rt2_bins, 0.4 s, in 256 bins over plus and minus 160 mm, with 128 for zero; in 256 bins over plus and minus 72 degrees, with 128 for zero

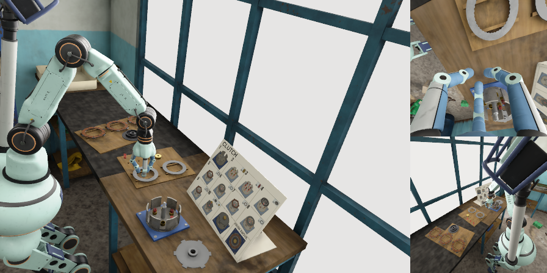R 349 -196 117, -1 -1 -100, 66 -75 0, 23, tips 0 -19 147, 17 10 147, -17 10 147. Base. Camera -160 -1184 922, 56 68 -48, 81 -57 15

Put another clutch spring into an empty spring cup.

0 138 204 119 128 128 142 213 128 128 128 128 128 128 128 128 128 128 128 128
